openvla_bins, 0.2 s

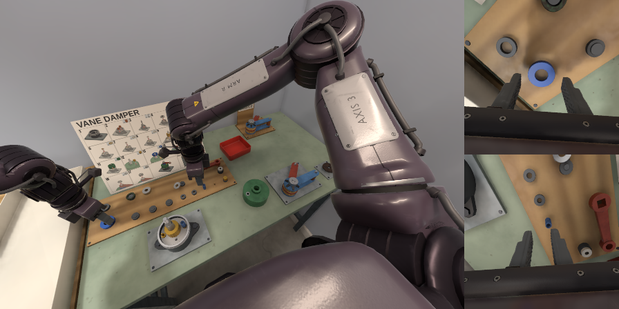R -119 90 573, 0 69 72, -16 -71 68, 25. L -440 214 521, 0 69 73, 95 23 -22, 57. Base. Camera 570, 0 -69 -73

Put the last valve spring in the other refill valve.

129 131 140 128 105 104 58 128 128 128 128 128 128 132 128 128 128
